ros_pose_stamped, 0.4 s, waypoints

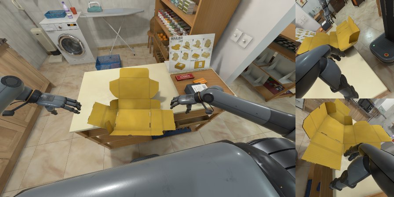R 388 -289 919, 2 3 -100, 50 86 4, 83, tips 28 2 125, 29 102 123, 6 100 125, -17 98 121. L 468 379 990, 1 3 -100, 4 100 3, 96, tips 17 13 122, 29 -107 123, 6 -107 125, -18 -107 121. Base. Head -12 55. Camera 121 -15 1489, 56 -12 -82, -21 -98 0
right_pose: {position: {x: 0.3878, y: -0.2891, z: 0.9192}, orientation: {x: 0.261, y: 0.965, z: 0.019, w: 0.006}}
right_gripper: {position: 0.0829}
right_thumb: {thumb_x: 0.0276, thumb_y: 0.0016, thumb_z: 0.1249}
right_index: {index_x: 0.0287, index_y: 0.1020, index_z: 0.1235}
right_middle: {middle_x: 0.0056, middle_y: 0.0999, middle_z: 0.1252}
right_ring: {ring_x: -0.0172, ring_y: 0.0978, ring_z: 0.1208}
left_pose: {position: {x: 0.4683, y: 0.3786, z: 0.9900}, orientation: {x: 0.022, y: 1.000, z: 0.017, w: 0.006}}
left_gripper: {position: 0.0960}
left_thumb: {thumb_x: 0.0170, thumb_y: 0.0129, thumb_z: 0.1217}
left_index: {index_x: 0.0291, index_y: -0.1066, index_z: 0.1230}
left_middle: {middle_x: 0.0056, middle_y: -0.1069, middle_z: 0.1248}
left_ring: {ring_x: -0.0180, ring_y: -0.1072, ring_z: 0.1212}
base: {forward: 0.0000, left: 0.0000, turn_left: 0.000}
head: {pan: -0.209, tilt: 0.959}

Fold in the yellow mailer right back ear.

right_pose: {position: {x: 0.3877, y: -0.2891, z: 0.9192}, orientation: {x: 0.261, y: 0.965, z: 0.019, w: 0.005}}
right_gripper: {position: 0.0296}
right_thumb: {thumb_x: 0.0621, thumb_y: 0.1010, thumb_z: 0.0750}
right_index: {index_x: 0.0331, index_y: 0.1414, index_z: 0.0980}
right_middle: {middle_x: 0.0056, middle_y: 0.1497, middle_z: 0.1046}
right_ring: {ring_x: -0.0212, ring_y: 0.1402, ring_z: 0.1008}
left_pose: {position: {x: 0.4683, y: 0.3787, z: 0.9899}, orientation: {x: 0.022, y: 1.000, z: 0.017, w: 0.006}}
left_thumb: {thumb_x: 0.0168, thumb_y: 0.0130, thumb_z: 0.1217}
left_index: {index_x: 0.0293, index_y: -0.1064, index_z: 0.1228}
left_middle: {middle_x: 0.0056, middle_y: -0.1068, middle_z: 0.1250}
left_ring: {ring_x: -0.0181, ring_y: -0.1067, ring_z: 0.1206}
head: {pan: -0.212, tilt: 0.957}
